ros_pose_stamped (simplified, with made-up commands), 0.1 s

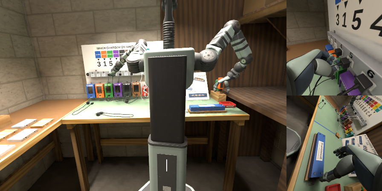R 331 -378 176, 0 0 -100, 43 90 0, 76, tips 13 -5 104, 18 83 105, 3 84 105, -10 84 102. L 553 584 284, 72 13 -68, 18 -98 0, 0, tips 13 -36 102, 21 -53 106, 5 -39 101, -8 -34 50. Base. Camera -835 -47 447, 94 22 -25, 22 -97 -5
right_pose: {position: {x: 0.3314, y: -0.3784, z: 0.1757}, orientation: {x: -0.219, y: -0.976, z: -0.002, w: 0.002}}
right_gripper: {position: 0.0761}
right_thumb: {thumb_x: 0.0125, thumb_y: -0.0050, thumb_z: 0.1044}
right_index: {index_x: 0.0176, index_y: 0.0833, index_z: 0.1055}
right_middle: {middle_x: 0.0033, middle_y: 0.0841, middle_z: 0.1052}
right_ring: {ring_x: -0.0104, ring_y: 0.0839, ring_z: 0.1021}
left_pose: {position: {x: 0.5534, y: 0.5845, z: 0.2843}, orientation: {x: -0.914, y: -0.081, z: -0.397, w: 0.036}}
left_gripper: {position: 0.0000}
left_thumb: {thumb_x: 0.0133, thumb_y: -0.0365, thumb_z: 0.1020}
left_index: {index_x: 0.0209, index_y: -0.0527, index_z: 0.1060}
left_middle: {middle_x: 0.0052, middle_y: -0.0389, middle_z: 0.1011}
left_ring: {ring_x: -0.0083, ring_y: -0.0341, ring_z: 0.0503}
base: {forward: 0.0000, left: 0.0000, turn_left: 0.000}

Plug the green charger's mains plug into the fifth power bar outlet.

right_pose: {position: {x: 0.3316, y: -0.3783, z: 0.1756}, orientation: {x: -0.219, y: -0.976, z: -0.002, w: 0.002}}
right_thumb: {thumb_x: 0.0126, thumb_y: -0.0050, thumb_z: 0.1044}
right_index: {index_x: 0.0176, index_y: 0.0833, index_z: 0.1054}
right_middle: {middle_x: 0.0033, middle_y: 0.0839, middle_z: 0.1052}
right_ring: {ring_x: -0.0104, ring_y: 0.0838, ring_z: 0.1021}
left_pose: {position: {x: 0.5593, y: 0.5830, z: 0.2850}, orientation: {x: -0.914, y: -0.078, z: -0.397, w: 0.034}}
left_thumb: {thumb_x: 0.0143, thumb_y: -0.0445, thumb_z: 0.0990}
left_index: {index_x: 0.0189, index_y: -0.0407, index_z: 0.1020}
left_middle: {middle_x: 0.0052, middle_y: -0.0399, middle_z: 0.1021}
left_ring: {ring_x: -0.0083, ring_y: -0.0351, ring_z: 0.0483}
